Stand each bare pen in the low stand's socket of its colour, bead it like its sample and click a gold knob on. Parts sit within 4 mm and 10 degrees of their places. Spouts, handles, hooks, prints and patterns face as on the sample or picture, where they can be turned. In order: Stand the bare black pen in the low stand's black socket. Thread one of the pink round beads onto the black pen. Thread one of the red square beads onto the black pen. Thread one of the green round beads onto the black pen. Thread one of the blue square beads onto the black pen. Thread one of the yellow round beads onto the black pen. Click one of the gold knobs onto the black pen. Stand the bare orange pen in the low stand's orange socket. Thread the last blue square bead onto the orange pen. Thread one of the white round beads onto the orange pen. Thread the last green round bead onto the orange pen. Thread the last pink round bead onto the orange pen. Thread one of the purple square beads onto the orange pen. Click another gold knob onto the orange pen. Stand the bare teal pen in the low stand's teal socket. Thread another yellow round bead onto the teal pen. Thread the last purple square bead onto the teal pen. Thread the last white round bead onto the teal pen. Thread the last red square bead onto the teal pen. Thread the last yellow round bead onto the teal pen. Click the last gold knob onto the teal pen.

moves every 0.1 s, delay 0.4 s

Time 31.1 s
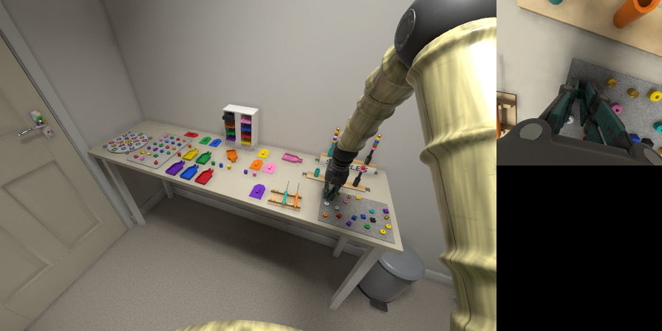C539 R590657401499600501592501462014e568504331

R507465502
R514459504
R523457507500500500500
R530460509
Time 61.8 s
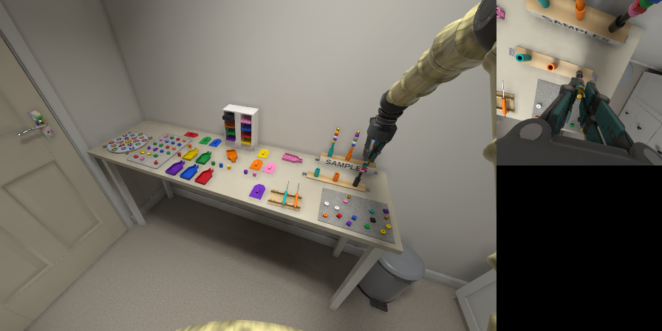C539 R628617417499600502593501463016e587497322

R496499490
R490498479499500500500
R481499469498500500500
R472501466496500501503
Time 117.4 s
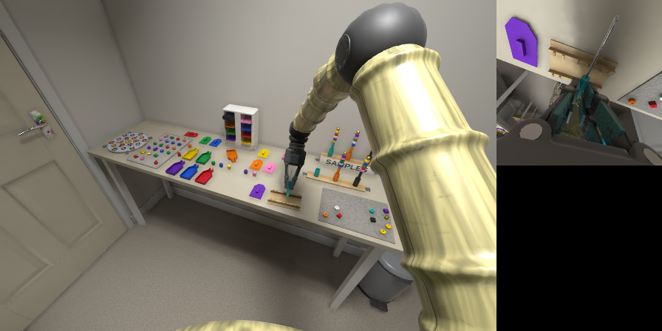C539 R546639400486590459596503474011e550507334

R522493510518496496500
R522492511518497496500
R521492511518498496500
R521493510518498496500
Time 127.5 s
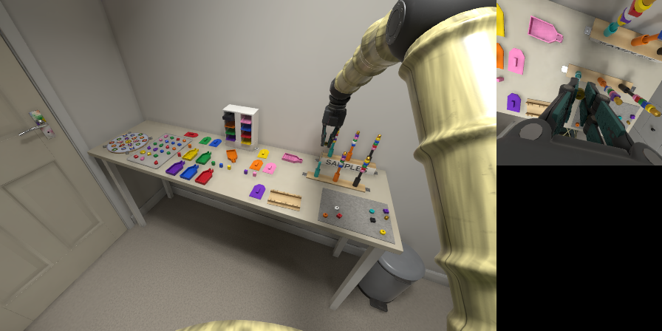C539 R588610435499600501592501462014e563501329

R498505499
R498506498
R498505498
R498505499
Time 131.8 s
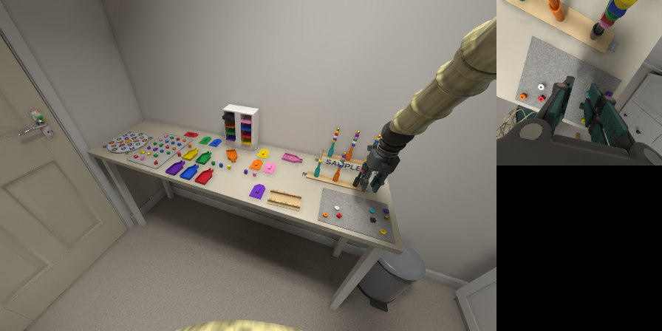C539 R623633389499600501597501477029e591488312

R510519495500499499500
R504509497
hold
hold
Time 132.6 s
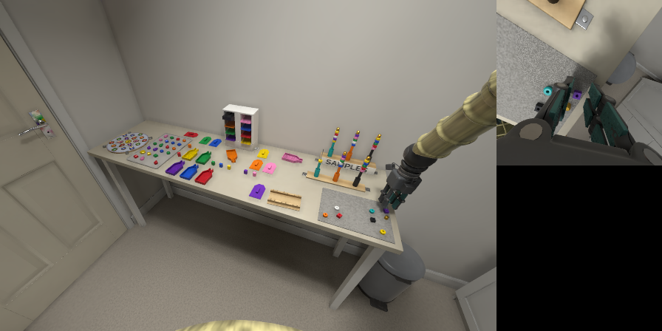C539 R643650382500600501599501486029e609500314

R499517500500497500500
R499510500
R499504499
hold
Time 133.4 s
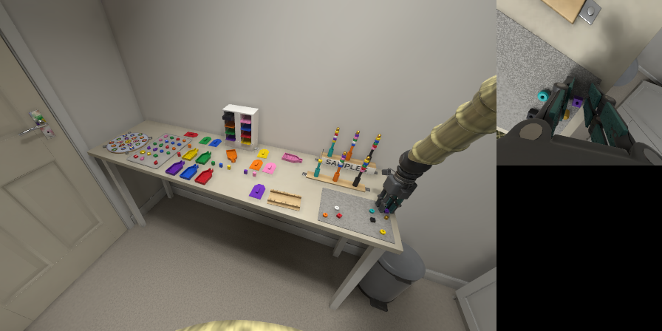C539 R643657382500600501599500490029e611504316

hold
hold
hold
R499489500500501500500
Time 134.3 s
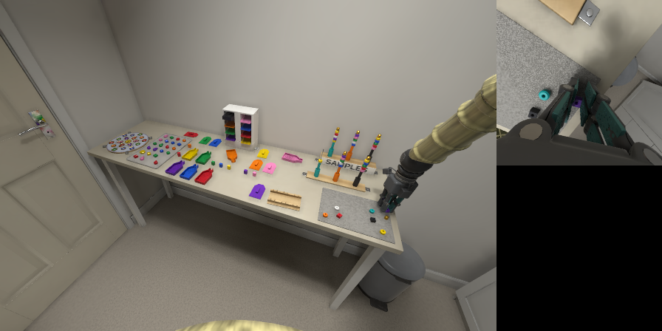C539 R643653382499600501599501488016e609501314

R461477527499505500500
R461477528500505500500
R462477528500505500500
R462477528500505500500
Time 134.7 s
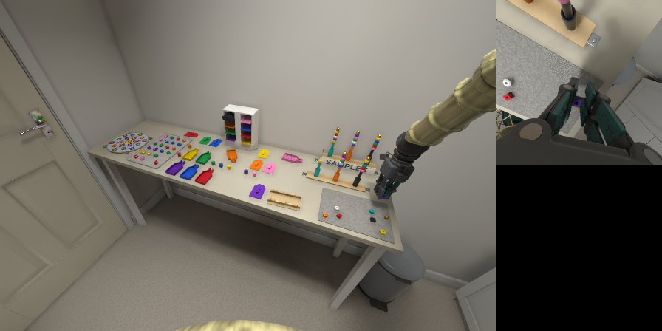C539 R632639391500600501598501482016e598494314

R462478528500505500500
R461478529500505501500
R461477529501505501500
R462477528501505500500
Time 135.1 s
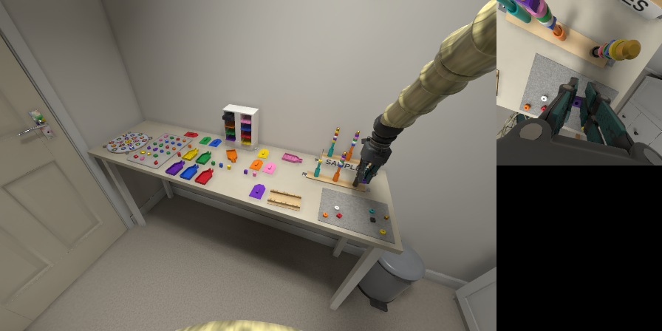C539 R615629403500600501597500474016e583492318

R463479529500505500500
R467481533500504500500
R477488539500503500500
R486494541500502501500
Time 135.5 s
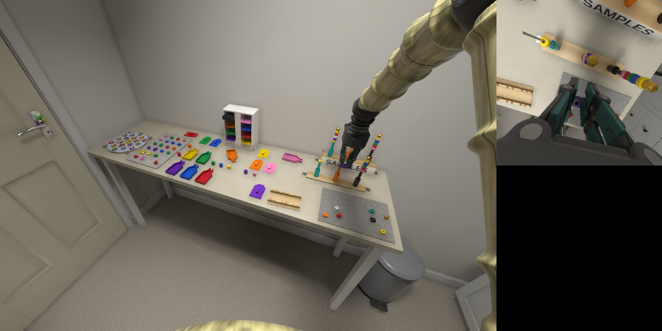C539 R598619415500600501594501467016e570492321

R495501534
R500504523
R500505511
R499505503
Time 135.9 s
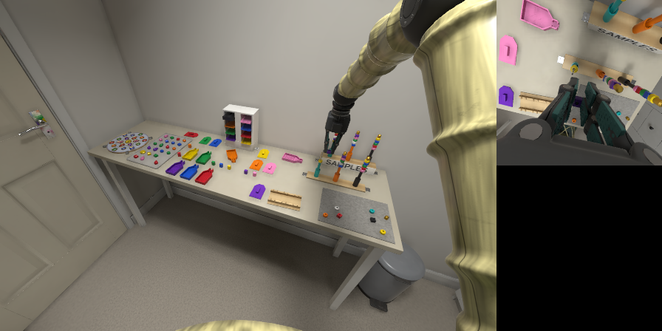C539 R588613431500600500593500462016e563499328

R499505500
R501505499
hold
hold
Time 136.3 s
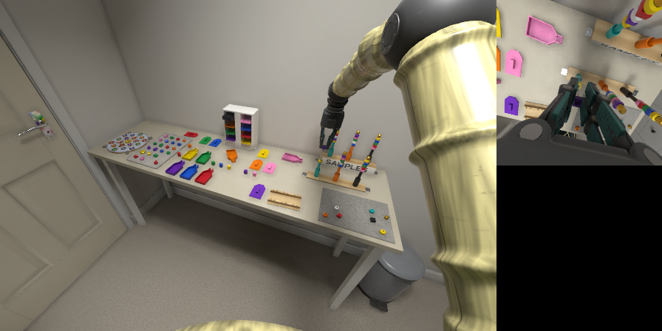C539 R587615438499600501593501462016e564505332

R500500500
hold
R500502500
R500510500
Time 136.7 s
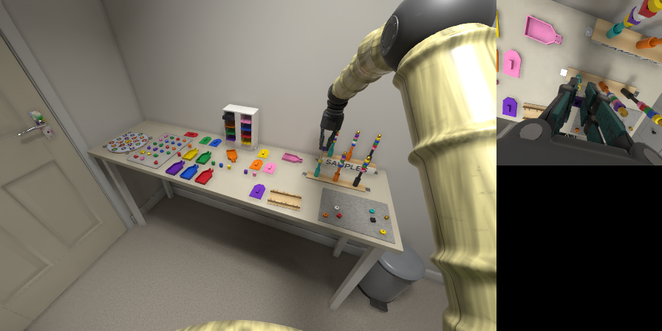C539 R588616438499600501593501462016e564505332

R500521500
R500529500
R500529500
R499520499
R499510499501500500512
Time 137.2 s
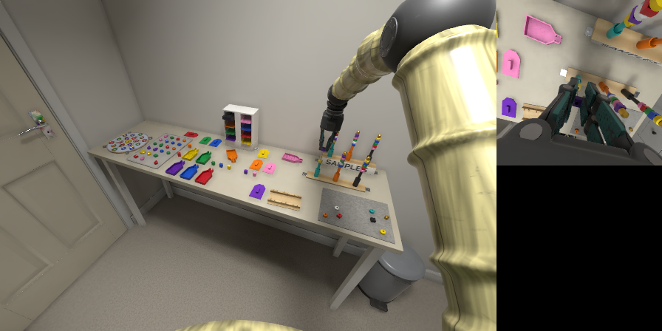C539 R588619438499600501593501462016e564508334

hold
hold
R500500500
hold
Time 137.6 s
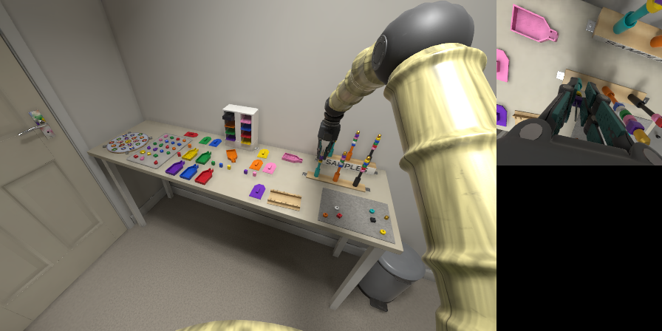C539 R588630438499600501593501462016e565512336

hold
hold
R496497490
R491495479e488481489
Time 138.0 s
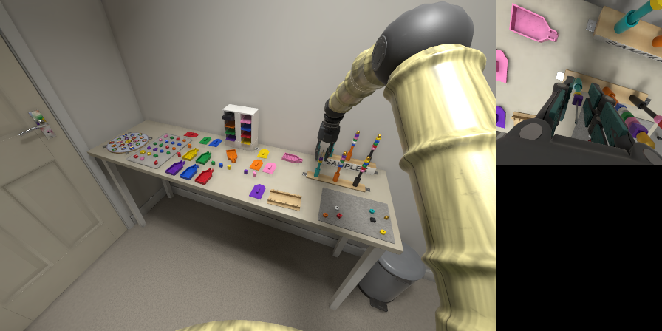C539 R588630438499600501593501462028e565512336

R486490465e484470481
R483488455e485463475
R488486449e490460470
R494485448499499500500e495462468
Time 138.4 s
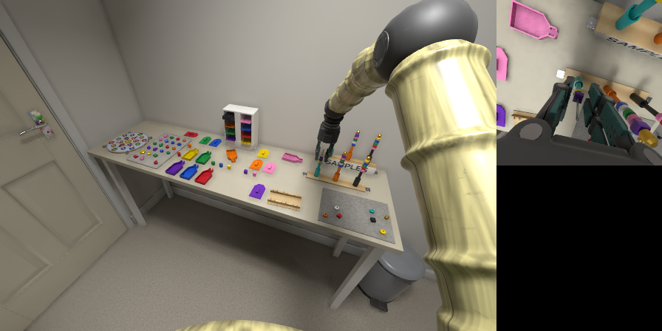C539 R586629433499600501593501462028e563508334

R502486447499497500500
R508488447499495500500
R516497450499491500500
R521510456499487500500
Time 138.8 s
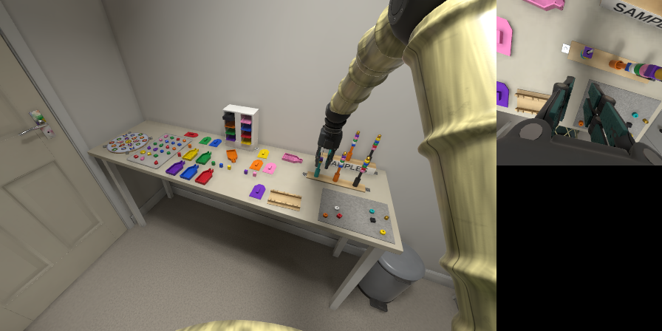C539 R581624413499600502593501463028e558491321

R521528467499487500500
R518543477499490500500
R512550484499493500500
R507549488499496500500
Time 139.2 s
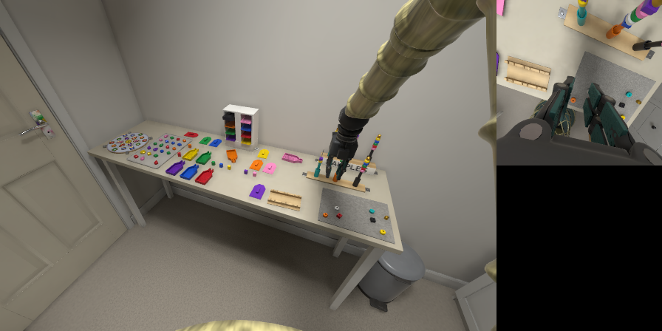C538 R587623392499600502597501475028e565480310

R503537492500498499500
R502524496
R500512498
R500504499500500500500
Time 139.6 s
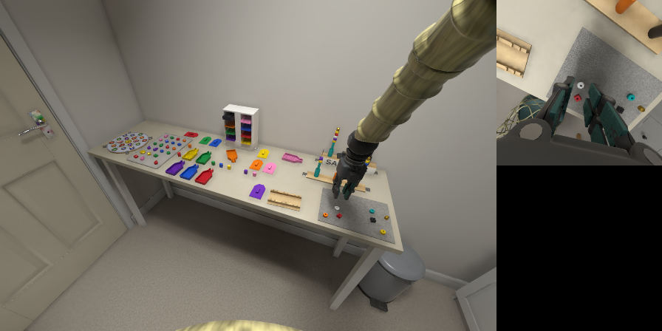C539 R592643384499600501599501486028e575488316

hold
hold
hold
R499500500
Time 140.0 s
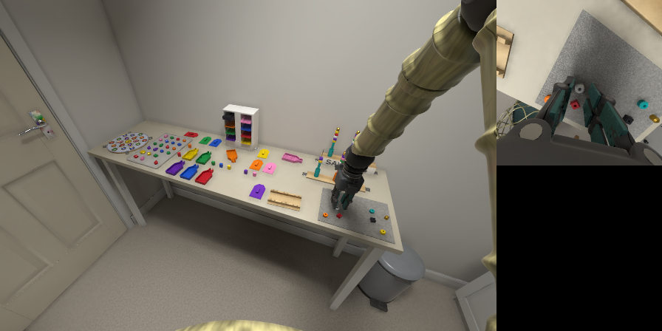C539 R593650382500600501599500487028e576492319

R499504500
R500513499
R500517500
R500514500
R500507500
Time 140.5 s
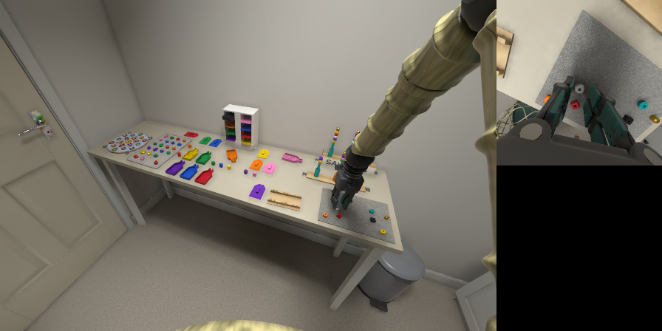C539 R593651383500600501599500487028e576492320

hold
hold
R500500500500500500472
hold
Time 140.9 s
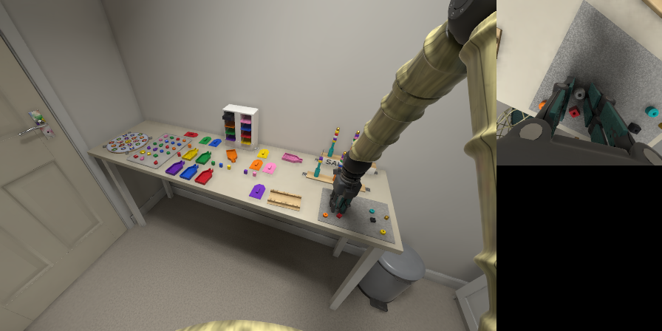C539 R593657382500600501599500487028e577496323

hold
hold
hold
hold
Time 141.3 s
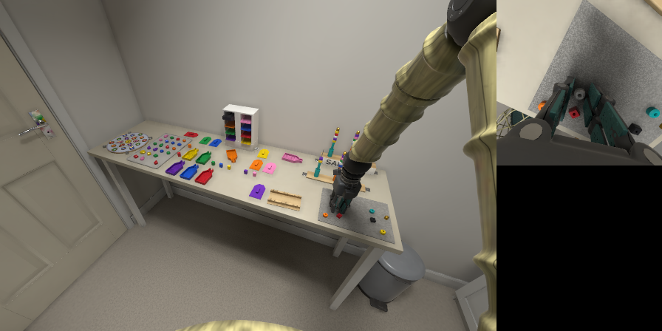C539 R593657382500600501599500487015e577496323

R499490500
R499479501500502500500
R498468507500504500500
R497462515500504500500
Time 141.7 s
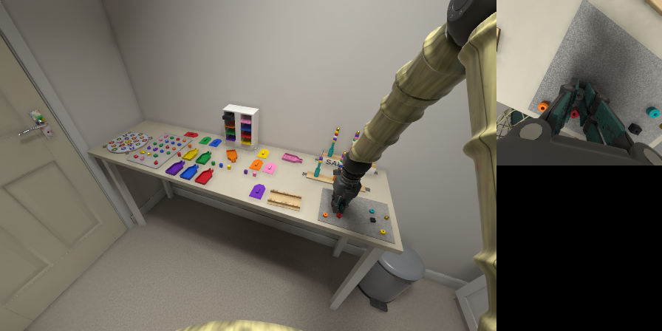C539 R593657382500600501599500487014e577496323

R495462527499505500500
R493465535499506500500
R492467539500507500500
R492468539500507500500
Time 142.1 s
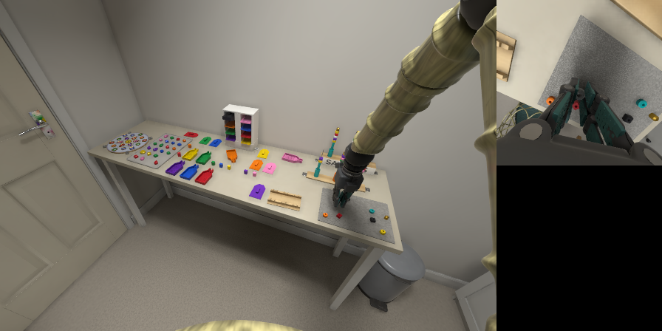C539 R592644386500600502598501483014e574489318

R492468539501506500500
R492469539501506500500
R492470540500506500500
R493472541500506500500
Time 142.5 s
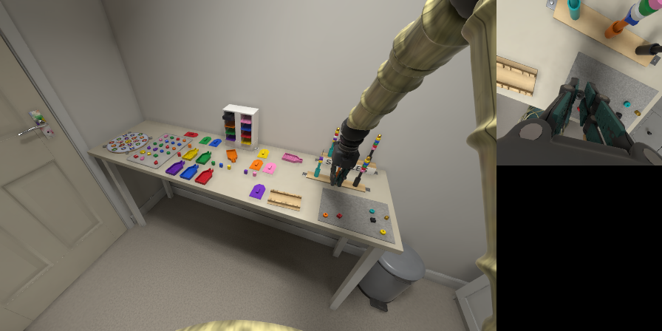C539 R589629402500600500596500473014e567488318

R496481543501504500500
R499489542501503500500
R501498533
R501502522
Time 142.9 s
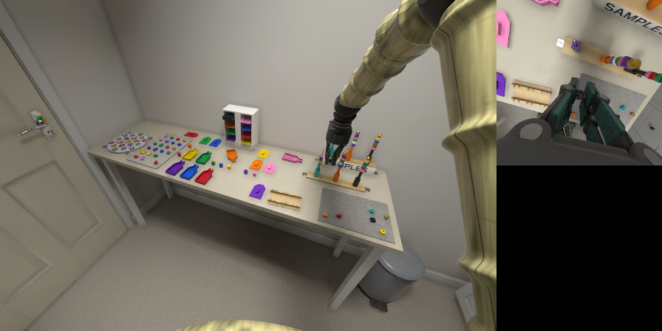C539 R586616419500600500593500464014e562492322

R501504511
R500505503
R500506500
R500505499
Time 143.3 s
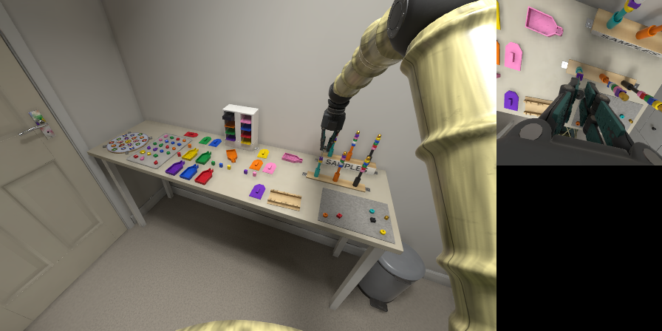C539 R586614433500600500592501462014e562501329

R500503499
hold
hold
hold
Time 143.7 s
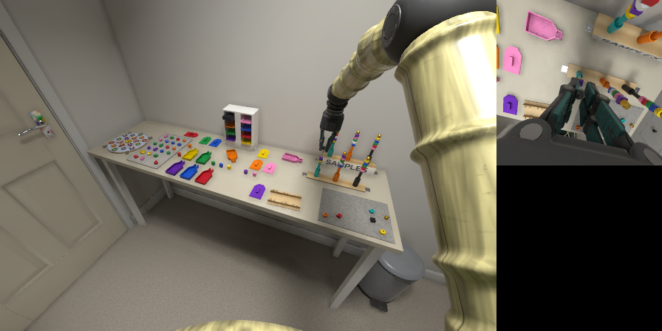C539 R586616435500600501592501462014e562502330

R499508500
R499517500
R500523500
R500521500
R500515499
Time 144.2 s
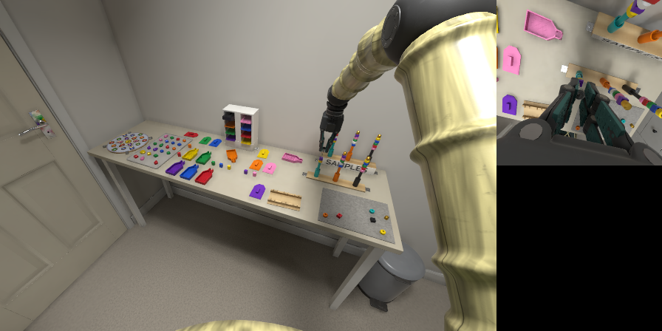C539 R586616434500600501592501462014e562503331

R500507499500500500514
R500502500
hold
hold
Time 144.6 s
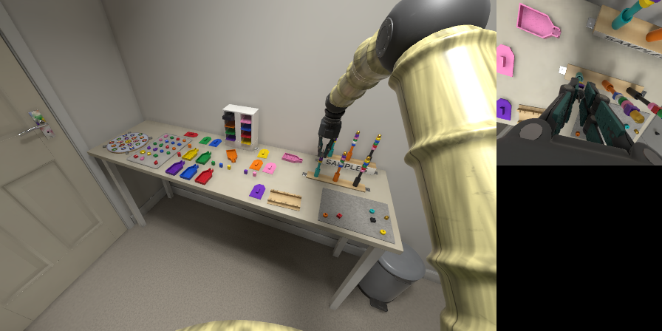C539 R586625434500600501592501462014e563507333

hold
hold
R496499491
R492499481
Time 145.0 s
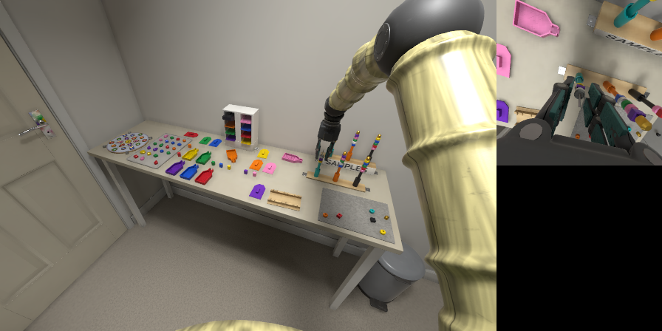C539 R587627434500600501592501462028e563507334

R488498470
R487499461500501500500
R492503455500505500500
R500508454500510500500e490478482
